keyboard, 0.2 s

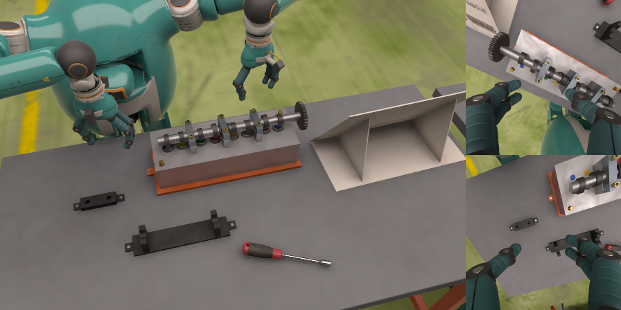R -298 729 629, 2 100 0, 100 -2 -2, 70, tips 0 -44 146, 12 42 147, -12 43 147. L 52 729 803, -1 100 0, -79 -1 -61, 70, tips 0 44 145, 12 -43 146, -12 -42 147. Base. Camera 991, -1 78 62, 100 1 0

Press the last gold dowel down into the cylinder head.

esc
